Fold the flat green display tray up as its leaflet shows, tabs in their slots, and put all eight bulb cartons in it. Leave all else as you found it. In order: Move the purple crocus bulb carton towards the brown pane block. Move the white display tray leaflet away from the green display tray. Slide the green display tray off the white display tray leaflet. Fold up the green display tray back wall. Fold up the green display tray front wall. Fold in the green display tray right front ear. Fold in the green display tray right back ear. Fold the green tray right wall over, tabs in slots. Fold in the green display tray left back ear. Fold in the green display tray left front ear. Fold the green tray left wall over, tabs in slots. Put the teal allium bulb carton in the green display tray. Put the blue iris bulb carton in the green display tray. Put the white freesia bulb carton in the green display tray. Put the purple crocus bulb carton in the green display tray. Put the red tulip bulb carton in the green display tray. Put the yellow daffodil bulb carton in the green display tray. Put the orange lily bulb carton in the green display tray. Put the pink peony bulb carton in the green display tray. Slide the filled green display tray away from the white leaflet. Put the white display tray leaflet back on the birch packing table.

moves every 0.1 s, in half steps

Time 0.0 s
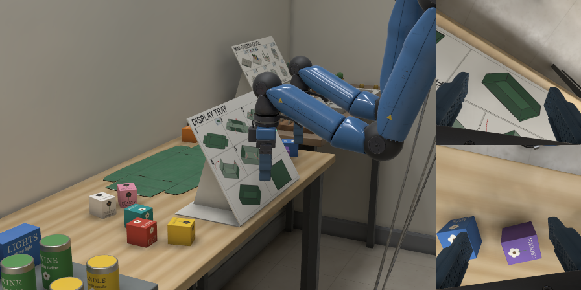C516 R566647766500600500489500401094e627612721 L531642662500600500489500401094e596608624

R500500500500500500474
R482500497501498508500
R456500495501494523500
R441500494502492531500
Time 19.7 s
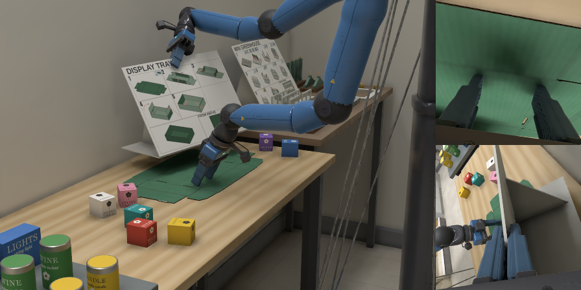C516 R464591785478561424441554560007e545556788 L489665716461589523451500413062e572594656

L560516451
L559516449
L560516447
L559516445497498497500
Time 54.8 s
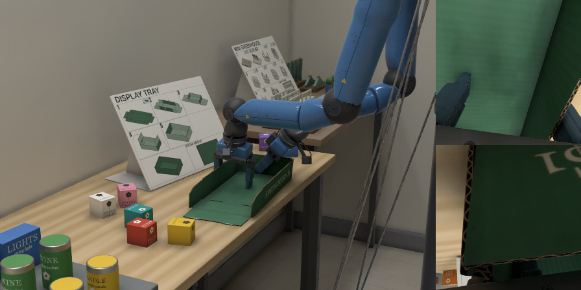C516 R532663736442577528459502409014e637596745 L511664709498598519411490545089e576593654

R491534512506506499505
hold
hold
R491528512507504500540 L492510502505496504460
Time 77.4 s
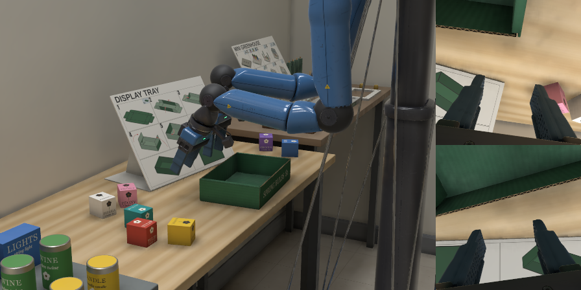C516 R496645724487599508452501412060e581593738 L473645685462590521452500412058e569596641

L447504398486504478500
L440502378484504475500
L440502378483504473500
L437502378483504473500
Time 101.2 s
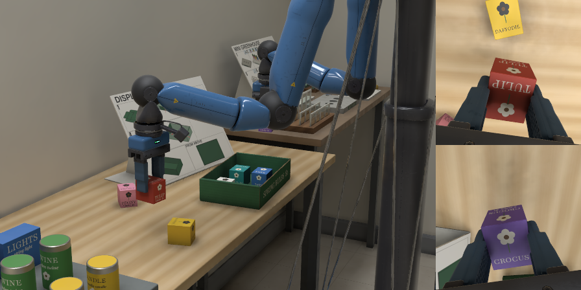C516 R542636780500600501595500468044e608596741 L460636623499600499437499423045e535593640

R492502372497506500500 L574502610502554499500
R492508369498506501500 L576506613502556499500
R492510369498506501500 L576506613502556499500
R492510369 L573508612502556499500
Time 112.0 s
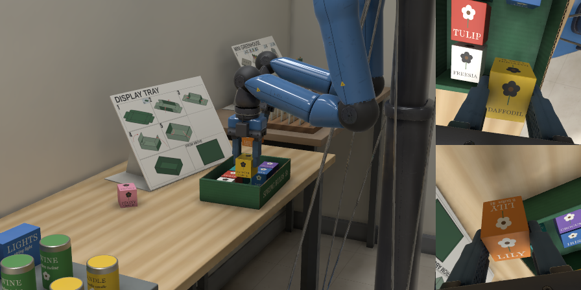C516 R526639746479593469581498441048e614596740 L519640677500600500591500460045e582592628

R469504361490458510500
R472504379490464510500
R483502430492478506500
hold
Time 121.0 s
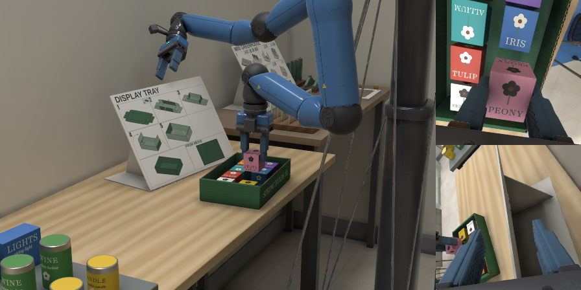C516 R459594776481561423432548555058e540557781 L525641692500600500591500460045e572594628

R502498499
hold
L501500502
hold
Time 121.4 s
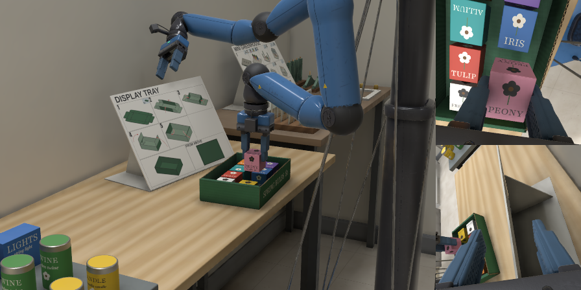C516 R459594776481561423431547555058e540558781 L526641692500600500591500460045e572594627

hold
L502498499
hold
hold
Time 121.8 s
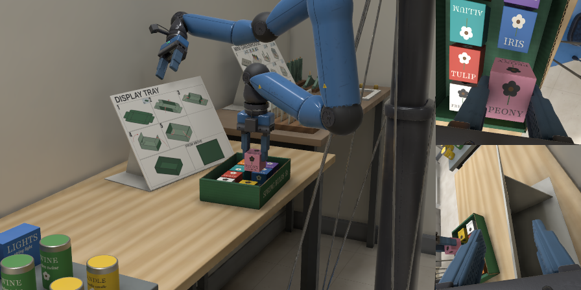C516 R459594776481561423431547555058e540558781 L526640692500600500591500460045e572594627

L500532500
L498564501
L497574500
L499568498
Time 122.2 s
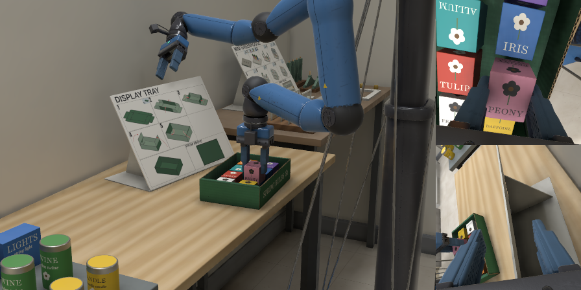C516 R459594776481561423431547555058e540558781 L525652692500600500591500460045e572593627

L502548499
L500526500
L500510500
hold
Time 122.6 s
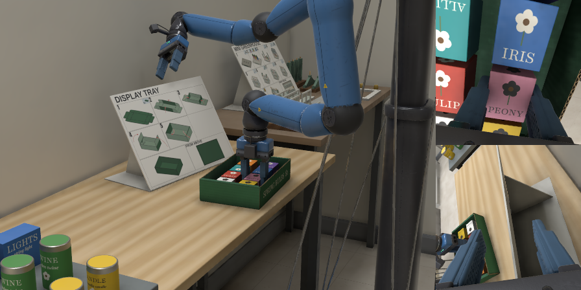C516 R459594776481561423431547555058e540558781 L525659691500600500591500460045e572593627

hold
L500500500500500500513
L500498500
hold
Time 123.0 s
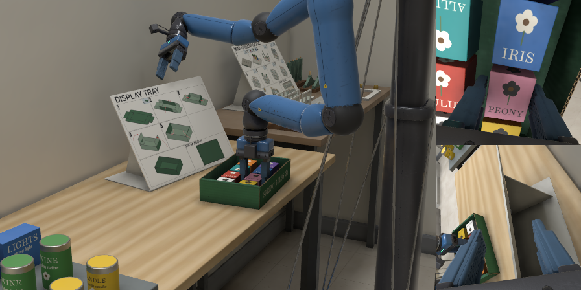C516 R459594776481561423431547555058e540558781 L525659691500600500591500460057e573593627

L500496500
L500496500
L500490500
L501456502
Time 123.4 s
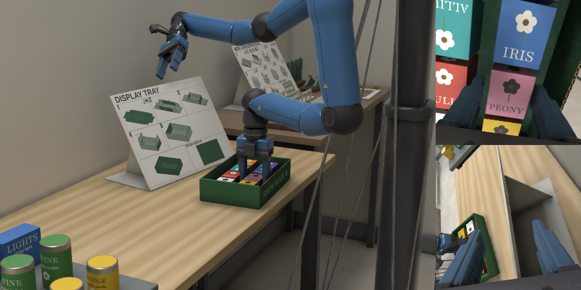C516 R459594776481561423431547555058e540558781 L525657691500600500591500460058e573593627

L503424508
L510432540499500498500
L518456579496500498500
L524482607495500496500
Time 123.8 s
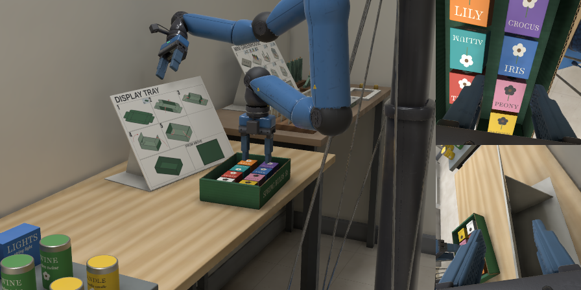C516 R459594776481561423431547555058e540558781 L528644703500600498591499460058e567595632

L526500620494500495500
L528506626494500495500
L530504627495500496500
L530504625495500496500
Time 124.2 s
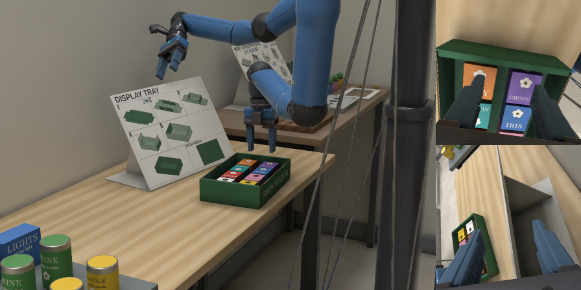C516 R459594776481561423431547555058e540558781 L534645731503600493591495460058e556596655

L528504616495500496500
L518502571498500497500
L506500525
hold
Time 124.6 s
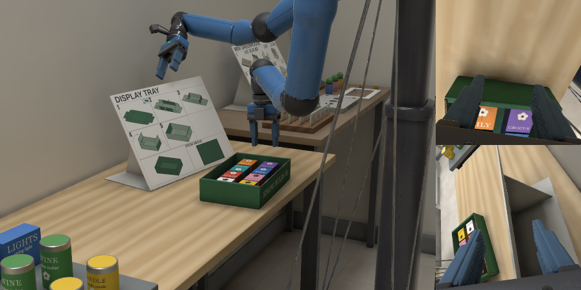C516 R459594776481561423431547555058e540558781 L537646744505599491591492460058e553593671

hold
L499500498
hold
hold
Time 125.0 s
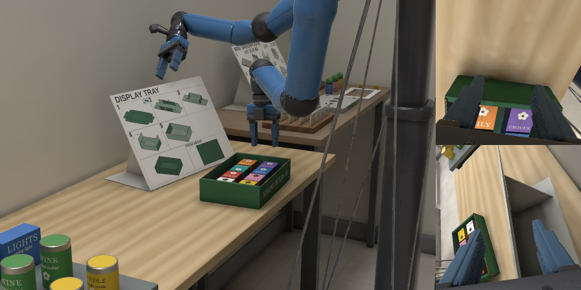C516 R459594776481561423431547555058e540558781 L537646743505600492591492460058e553593671

L498500501
hold
hold
hold
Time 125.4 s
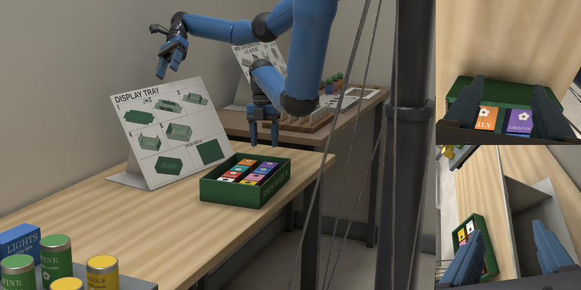C516 R459594776481561423431547555058e540558781 L537646743505600492591492460058e553593671

R500500500500500500491 L498546494
L495584486500502500500
L489568471
R500498500 L481532461
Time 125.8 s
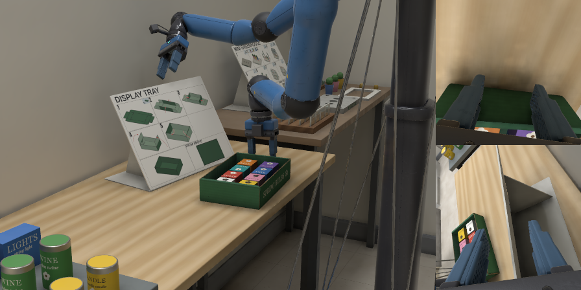C516 R459594776481561423431548555049e540557781 L535659739505599491591492459058e553594668

L477512455
L473504450
L470500445
L467500442
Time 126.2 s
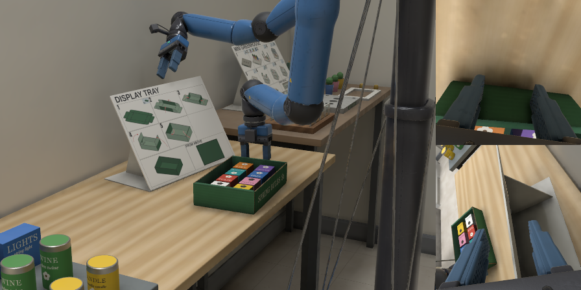C516 R459594776481561423431547555049e540557781 L529659729505600492591492459058e554595660

L466502441500500503500
L466502441
L466500441
L464498442
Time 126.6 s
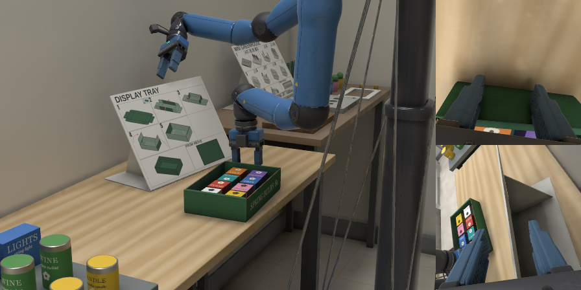C516 R459594776481561423431548555049e540557781 L521660716504600492591493459058e556596651

L466500443500500503500
L467500442
L466500441
L464500442500500503500
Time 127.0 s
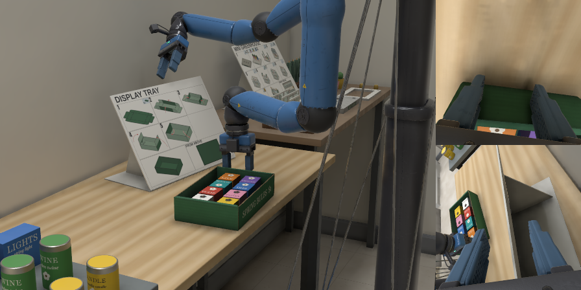C516 R459594776481561423431548555049e540557781 L514660703503600493591494459058e560596644

L466500443
L466500443
L467500442
L467500442500500503500
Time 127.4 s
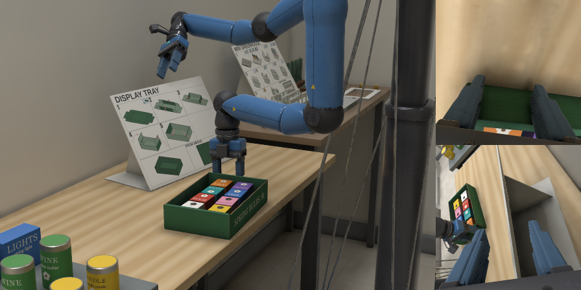C516 R459594776481561423431547555049e540557781 L506660691502600493591495460058e564596641

L466500443
L466500441500502503500
L464500442
L466500443
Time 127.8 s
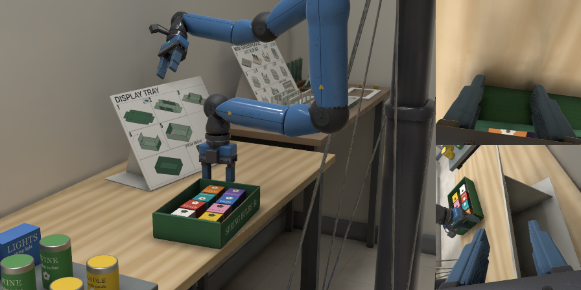C516 R459594776481561423431547555049e540557781 L499660678501600494591496459058e567596641

L466498443500500503500
L466498443
L466500443
L467500445
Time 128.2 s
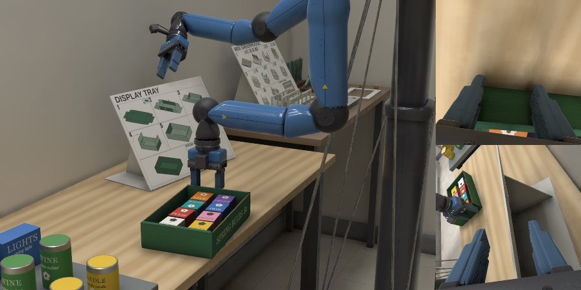C516 R459594776481561423431547555049e540557781 L491660666500600494591497459058e567596643

L467500445500500503500
R498504494 L466500443
R492522469 L466500443
R487540445 L466500443500500503500
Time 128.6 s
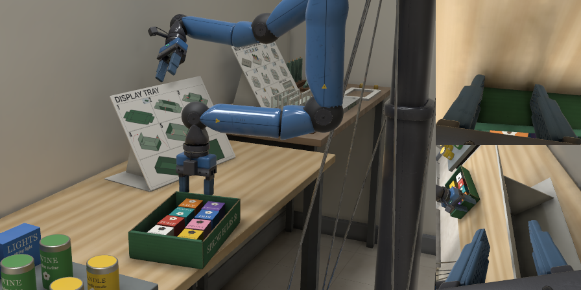C516 R458597772481561423431547555049e539558780 L484660653499600495591499459058e564596645

R486546441503500500500 L466500443
R486540448 L469494448
R490532456500500500500 L486468481
R492526466 L505438514
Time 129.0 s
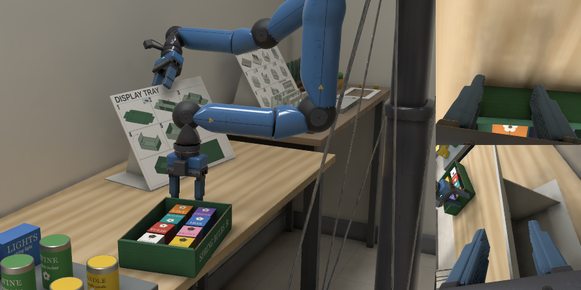C516 R455606761481562424431547555049e539562773 L479655646498600495591500459058e560596646

R495520476 L510422520
R498514484 L506422508
L503452500
R499504496 L500484500
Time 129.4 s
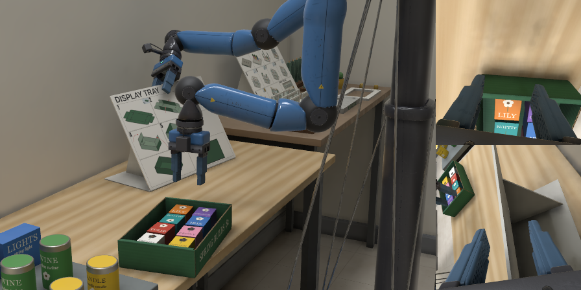C516 R455608758481562424431547555049e539562772 L480642648498600494591500459058e560596646

hold
hold
R500502497498500501460
R500502497498500501460
R500502497498500501460
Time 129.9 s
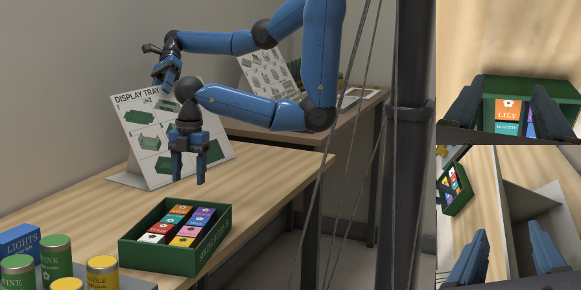C516 R454608758481562424431547555049e539562772 L480642648498600494591499459058e560596646

hold
hold
R500502497498502501464
hold
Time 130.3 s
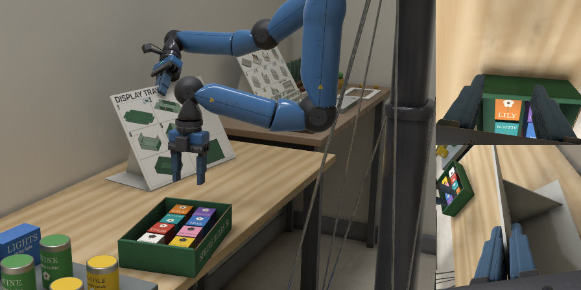C516 R455608758481562424431547555010e539562771 L480642648498600494591499459058e560596646

hold
hold
hold
R500500500500502500500 L500500493500504500500
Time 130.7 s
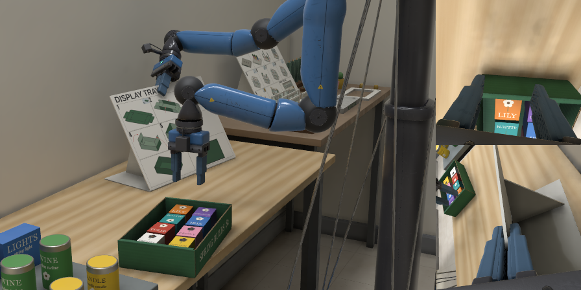C516 R455608758482562423431548555007e538562772 L480642648498600494591499459058e560596646

R500480497 L496502461503524500500
R502456493502504499500 L492502429504544502500
R513450478500502497500 L493502413504552505500
R530460463497498500500 L495502409504552505500
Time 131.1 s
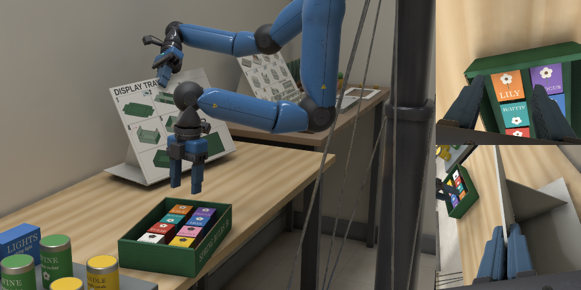C516 R456600755481563424433548557007e541566770 L479643633495600499573503432058e560597646

R545478447497496500500 L498502410501554504500
R556490434497494500500 L500502413501554504500
R559498429497492500500 L508504417501554504500
R556498428497492500500 L515504419499554506500
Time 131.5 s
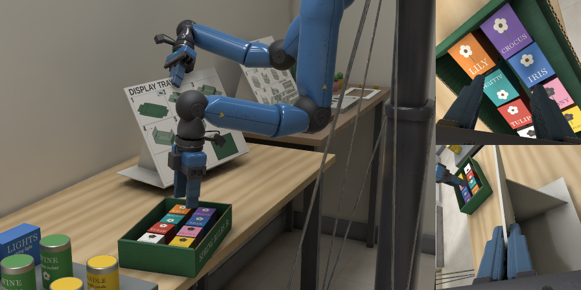C516 R468598740484562423430548553007e551577762 L480644614492600503540506409058e557596645

R558498427499492498500 L523504423496554505500
R559498429499494498500 L531504427496552505500
R560498430497494500500 L539504429496552505500
R559498429497494500500 L546504431496554505500
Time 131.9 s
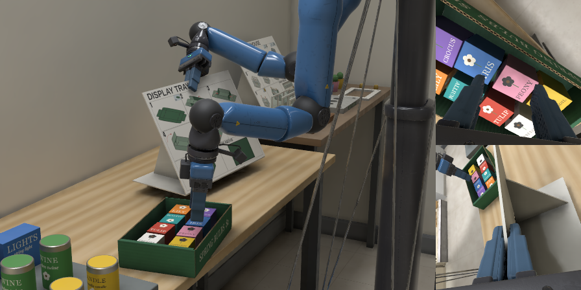C516 R481598725487562423428548550007e562585754 L487645598489599506500506400058e556596644

R559498429500492500500 L553504434496554505500
R559498429500492500500 L557506436495554506500
R559500429499494498500 L558506437494554505500
R559500429497494500500 L556504441494550505500
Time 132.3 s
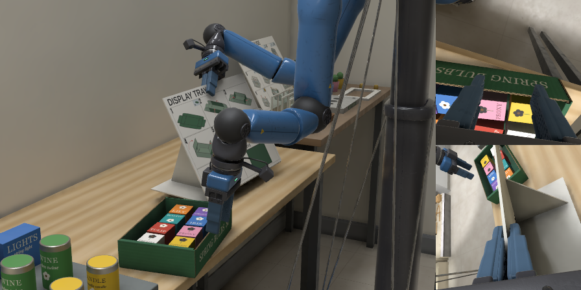C516 R494598709491562422426548547007e572591748 L499646584487599507460501408058e556596643

R558498430497492500500 L535502464497530502500
R557502433499494498500
R548520444499496498500
R535534459499496498500
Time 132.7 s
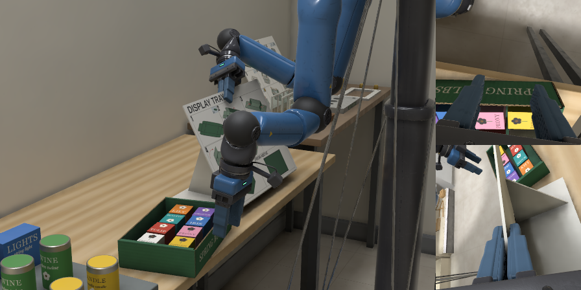C516 R506601695494562422424548544007e583594743 L502646581487599508453501412058e556596642

R519526479
L500500500
hold
hold
